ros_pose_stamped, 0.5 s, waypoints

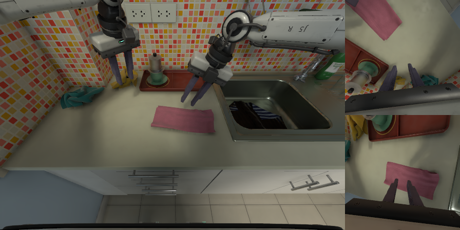R 510 -62 102, 3 37 -93, -11 -92 -37, 32. L 575 185 160, 16 16 -97, -74 67 -1, 40. Base. Head 0 49. Camera 148 -1 427, 66 0 -75, 0 -100 0
right_pose: {position: {x: 0.5098, y: -0.0621, z: 0.1022}, orientation: {x: -0.980, y: 0.057, z: -0.004, w: 0.189}}
right_gripper: {position: 0.0318}
left_pose: {position: {x: 0.5753, y: 0.1854, z: 0.1597}, orientation: {x: -0.401, y: 0.909, z: 0.041, w: 0.105}}
left_gripper: {position: 0.0398}
base: {forward: 0.0000, left: 0.0000, turn_left: 0.000}
head: {pan: 0.001, tilt: 0.851}

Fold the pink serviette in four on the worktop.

right_pose: {position: {x: 0.5127, y: 0.0732, z: 0.0493}, orientation: {x: -0.998, y: 0.052, z: 0.003, w: -0.028}}
left_pose: {position: {x: 0.6233, y: 0.2798, z: 0.1590}, orientation: {x: -0.171, y: 0.960, z: 0.040, w: 0.218}}
base: {forward: 0.0000, left: -0.0001, turn_left: 0.000}
head: {pan: 0.001, tilt: 0.848}
